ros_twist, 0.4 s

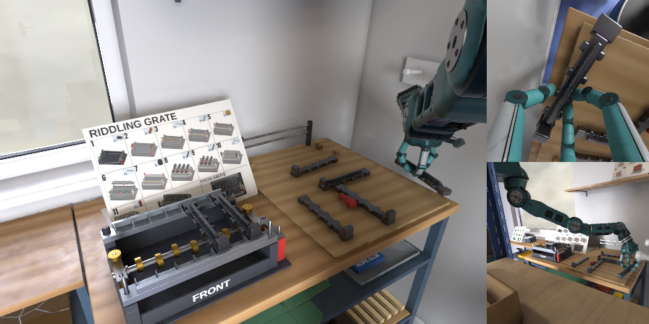R 573 -346 60, 0 0 -100, -13 99 0, 25, tips 0 -31 154, 13 8 149, -13 8 149. Base. Camera -205 324 562, 87 -15 -46, -18 -98 -1

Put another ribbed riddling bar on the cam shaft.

twist: {linear: {x: 0.001, y: 0.002, z: 0.043}, angular: {x: 0.00, y: 0.00, z: 0.00}}
gripper: {position: 0.010}
thumb: {thumb_x: 0.000, thumb_y: 0.000, thumb_z: 0.000}
index: {index_x: 0.002, index_y: -0.003, index_z: 0.002}
middle: {middle_x: -0.004, middle_y: -0.003, middle_z: 0.002}
cmd_vel: {linear: {x: 0.000, y: 0.000}, angular: {z: 0.000}}
